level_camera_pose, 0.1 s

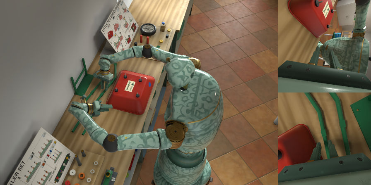R -238 1529 1167, -9 93 -34, -87 10 49, 23. L -178 1367 895, 76 53 38, 57 -82 -1, 31. Base. Camera 2391, 0 80 59, 100 0 0
R441882542491593466413510549023 L456842474576553538557418499031 B500500500

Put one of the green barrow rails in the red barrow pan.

R440883542
